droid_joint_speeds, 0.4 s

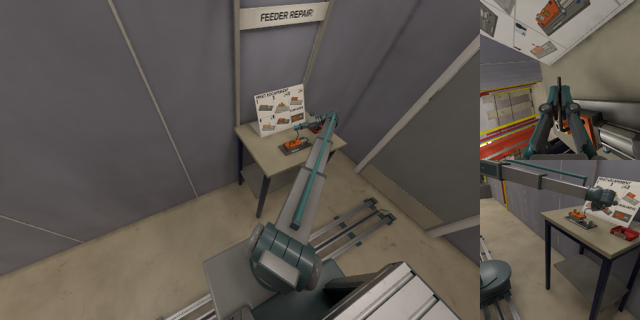R joints 57 82 238 238 56 -106 -25, 669 -609 947, 48 72 -49, -17 -47 -86, 3. Torso joints 694. Base. Camera 24 137 1679, 58 -27 -77, -43 -90 0

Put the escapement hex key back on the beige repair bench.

[0.00, 0.00, -0.001, -0.001, 0.00, 0.00, 0.00, 1.00, 0.000, 0.000, 0.000, 0.000]
